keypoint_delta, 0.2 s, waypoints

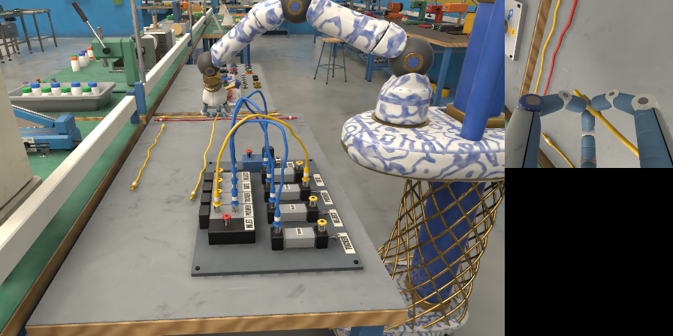R -129 433 1312, 4 84 53, -5 53 -84, 9, tips 0 -12 130, 11 6 132, -11 5 132. Base. Camera 1309, 0 45 89, 100 1 0

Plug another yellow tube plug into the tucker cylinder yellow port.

R493452493508508486505498501t500500501i490498494m509498494 B500500500
